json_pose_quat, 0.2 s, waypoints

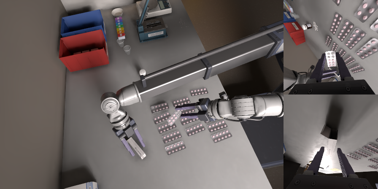R 853 111 44, -21 51 -84, -86 -51 -9, 44. L 648 14 88, 66 -38 -65, -39 56 -73, 34. Camera 782 308 790, 1 -51 -86, -98 17 -12
{"right": {"position": [0.853, 0.111, 0.044], "rotation": [0.179, -0.839, 0.464, 0.222], "gripper": 0.044}, "left": {"position": [0.648, 0.014, 0.088], "rotation": [0.259, -0.333, 0.845, -0.327], "gripper": 0.034}}

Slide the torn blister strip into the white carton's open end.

{"right": {"position": [0.853, 0.112, 0.029], "rotation": [0.129, -0.846, 0.483, 0.185]}, "left": {"position": [0.648, 0.014, 0.089], "rotation": [0.258, -0.333, 0.846, -0.326], "gripper": 0.030}}
